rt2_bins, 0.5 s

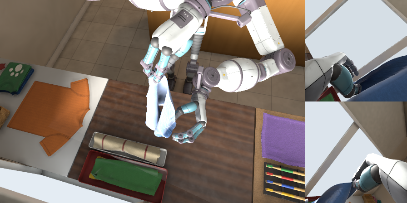R 833 30 1403, 37 -31 -88, 76 -44 48, 0, tips 20 50 153, 30 62 155, 6 60 154. L 887 92 1159, 69 -72 -8, -72 -69 0, 31, tips 21 -32 153, 30 -83 155, 6 -85 154. Base. Camera 1101 118 1812, -42 -17 -89, -26 96 -7

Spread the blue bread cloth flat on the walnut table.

0 128 128 128 128 128 128 255 128 128 128 128 128 128 128 128 128 123 126 128 128 128 153 222 128 126 128 128 135 128 128 132 128 128 128 128
